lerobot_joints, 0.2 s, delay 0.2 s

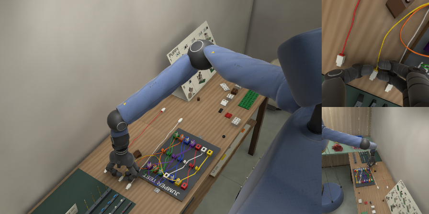R joints 80 13 -117 81 -58 -4 -53, 757 23 1, -1 4 -100, -86 -52 -2, 8, tips 0 -16 158, 15 14 158, -15 14 159. Torso joints 845. Base. Camera -80 654 1445, 49 -52 -69, -73 -68 -1
{"j1.pos": 79.9, "j2.pos": 13.2, "j3.pos": -116.6, "j4.pos": 81.2, "j5.pos": -57.8, "j6.pos": -4.5, "j7.pos": -52.6, "grip.pos": 5, "thumb_x.pos": 0.0, "thumb_y.pos": -16.0, "thumb_z.pos": 157.6, "index_x.pos": 15.2, "index_y.pos": 14.1, "index_z.pos": 158.0, "middle_x.pos": -15.2, "middle_y.pos": 14.2, "middle_z.pos": 159.2, "t1.pos": 844.6, "forward.pos": 0.0, "left.pos": 0.0, "turn_left.pos": 0.0}

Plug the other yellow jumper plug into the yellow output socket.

{"j1.pos": 81.4, "j2.pos": 14.2, "j3.pos": -115.7, "j4.pos": 83.5, "j5.pos": -59.0, "j6.pos": -4.3, "j7.pos": -51.6, "grip.pos": 0, "thumb_x.pos": 0.0, "thumb_y.pos": -10.4, "thumb_z.pos": 154.6, "index_x.pos": 15.2, "index_y.pos": 11.5, "index_z.pos": 157.8, "middle_x.pos": -15.2, "middle_y.pos": 8.3, "middle_z.pos": 157.2, "t1.pos": 844.5, "forward.pos": 0.0, "left.pos": 0.0, "turn_left.pos": 0.0}
